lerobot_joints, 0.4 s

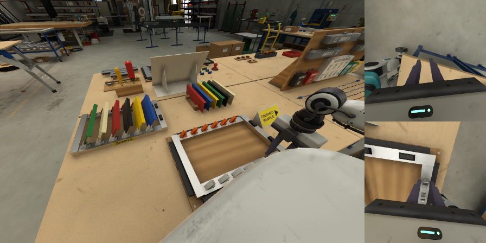R joints 97 134 -99 132 -94 91 101, 148 -498 52, 0 3 -100, -97 23 1, 29. L joints 118 72 -106 113 102 -97 -36, 391 350 168, 0 0 -100, 97 22 0, 29. Torso joints 363. Base. Head -34 43. Camera 138 -47 488, 60 -41 -68, -57 -82 0
{"right_j1.pos": 97.4, "right_j2.pos": 134.2, "right_j3.pos": -98.9, "right_j4.pos": 132.0, "right_j5.pos": -94.2, "right_j6.pos": 91.1, "right_j7.pos": 101.3, "right_grip.pos": 23, "left_j1.pos": 118.1, "left_j2.pos": 72.1, "left_j3.pos": -105.8, "left_j4.pos": 113.3, "left_j5.pos": 102.3, "left_j6.pos": -96.7, "left_j7.pos": -36.3, "left_grip.pos": 23, "t1.pos": 363.4, "forward.pos": 0.0, "left.pos": 0.0, "turn_left.pos": 0.0, "pan.pos": -34.4, "tilt.pos": 43.0}

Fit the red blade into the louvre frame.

{"right_j1.pos": 94.9, "right_j2.pos": 128.6, "right_j3.pos": -83.9, "right_j4.pos": 130.4, "right_j5.pos": -84.5, "right_j6.pos": 98.7, "right_j7.pos": 101.4, "right_grip.pos": 25, "left_j1.pos": 118.1, "left_j2.pos": 72.0, "left_j3.pos": -105.9, "left_j4.pos": 113.3, "left_j5.pos": 102.2, "left_j6.pos": -96.6, "left_j7.pos": -36.3, "left_grip.pos": 23, "t1.pos": 364.2, "forward.pos": 0.0, "left.pos": 0.0, "turn_left.pos": 0.0, "pan.pos": -34.3, "tilt.pos": 43.0}
